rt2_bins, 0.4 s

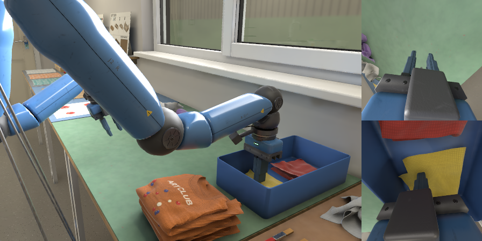R 613 -203 802, 0 0 -100, -3 -100 0, 0. L 363 271 846, 34 0 -94, -94 -1 -34, 30. Base. Camera 41 -688 1209, 51 80 -32, 84 -54 0

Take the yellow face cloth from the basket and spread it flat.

0 127 128 128 129 129 130 254 128 128 128 128 128 128 173 128 128 128
